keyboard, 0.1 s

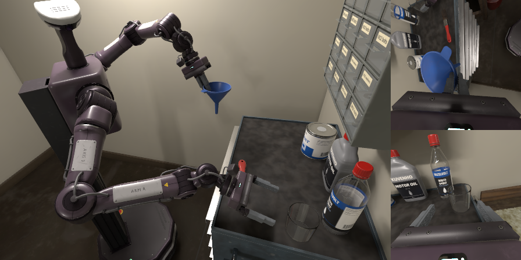R 179 550 378, 90 27 -35, -38 4 -93, 104. L 16 371 820, 40 88 -26, -79 47 40, 8. Camera 636, -5 57 82, 100 9 0

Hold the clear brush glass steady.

R> d1 s3 L> d1 r1 i1 x2
